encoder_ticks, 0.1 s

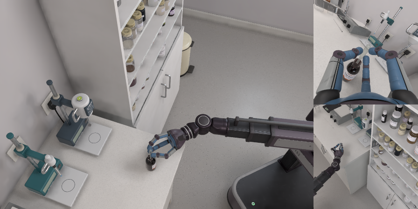R joints 32 61 66 87 -37 3, 774 -285 1048, 100 7 -3, 7 -100 0, 16, tips 0 -17 146, 13 9 145, -13 8 145. Torso joints 576. Camera 966 213 2139, -23 -52 -82, -91 42 -1
2416,61,66,3036,1632,2080,16,0,-17,146,13,9,145,-13,8,145,576

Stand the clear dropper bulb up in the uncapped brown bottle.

2416,61,66,3035,1632,2080,1,0,-14,145,13,7,144,-11,6,145,576
